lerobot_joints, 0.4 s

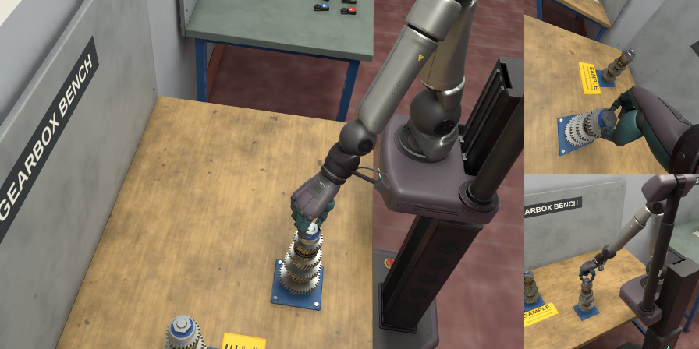R joints -19 12 26 136 -155 3 148, 311 275 264, 0 -1 -100, 65 76 -1, 20, tips 15 23 124, 15 73 126, 6 43 74, -10 40 66, -21 39 59. Torso joints 804. Base. Camera 389 967 1236, 4 -65 -76, -99 -14 6
{"j1.pos": -19.1, "j2.pos": 11.9, "j3.pos": 25.9, "j4.pos": 135.5, "j5.pos": -155.0, "j6.pos": 3.2, "j7.pos": 147.7, "grip.pos": 21, "thumb_x.pos": 15.4, "thumb_y.pos": 23.0, "thumb_z.pos": 124.5, "index_x.pos": 14.7, "index_y.pos": 72.7, "index_z.pos": 125.8, "middle_x.pos": 6.4, "middle_y.pos": 43.2, "middle_z.pos": 74.0, "ring_x.pos": -9.7, "ring_y.pos": 40.3, "ring_z.pos": 65.6, "little_x.pos": -21.4, "little_y.pos": 39.0, "little_z.pos": 59.5, "t1.pos": 804.4, "forward.pos": 0.0, "left.pos": 0.0, "turn_left.pos": 0.0}

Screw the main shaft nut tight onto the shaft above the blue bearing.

{"j1.pos": 13.9, "j2.pos": 20.9, "j3.pos": 56.3, "j4.pos": 133.3, "j5.pos": -166.2, "j6.pos": -1.7, "j7.pos": 136.2, "grip.pos": 0, "thumb_x.pos": 18.2, "thumb_y.pos": 55.4, "thumb_z.pos": 113.3, "index_x.pos": 20.1, "index_y.pos": 39.3, "index_z.pos": 113.7, "middle_x.pos": 6.4, "middle_y.pos": 43.2, "middle_z.pos": 69.8, "ring_x.pos": -9.6, "ring_y.pos": 40.3, "ring_z.pos": 61.4, "little_x.pos": -20.4, "little_y.pos": 40.0, "little_z.pos": 55.4, "t1.pos": 804.4, "forward.pos": -0.1, "left.pos": 0.1, "turn_left.pos": 0.0}
